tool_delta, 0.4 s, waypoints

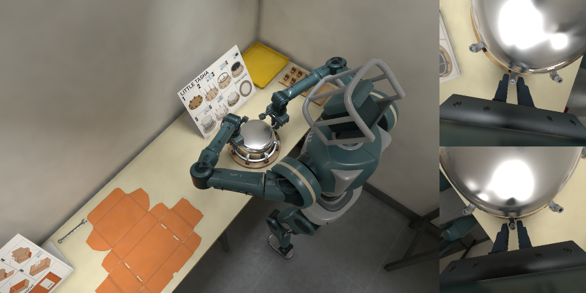R 197 1280 814, 0 100 1, -61 0 79, 18. L -15 1280 708, -1 100 0, 55 1 -84, 18. Base. Camera 1381, -6 88 48, 100 6 0

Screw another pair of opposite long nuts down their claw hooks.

R500500499499500393500 L500500500500500415500 B500500500
